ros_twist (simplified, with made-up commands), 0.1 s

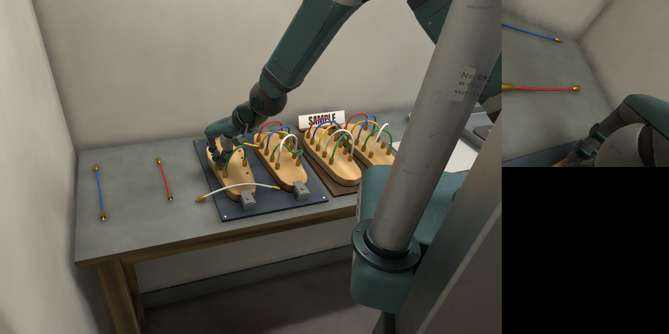R 263 517 56, 3 -1 -100, 35 94 0, 0, tips 16 41 125, 21 50 125, 5 56 125. Base. Camera -436 279 612, 77 18 -61, 27 -96 6

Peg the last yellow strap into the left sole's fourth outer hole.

twist: {linear: {x: 0.000, y: 0.000, z: 0.000}, angular: {x: 0.00, y: 0.00, z: 0.00}}
gripper: {position: 0.000}
thumb: {thumb_x: 0.000, thumb_y: 0.000, thumb_z: 0.000}
index: {index_x: 0.000, index_y: 0.000, index_z: 0.000}
middle: {middle_x: 0.000, middle_y: 0.000, middle_z: 0.000}
cmd_vel: {linear: {x: 0.000, y: 0.000}, angular: {z: 0.00}}
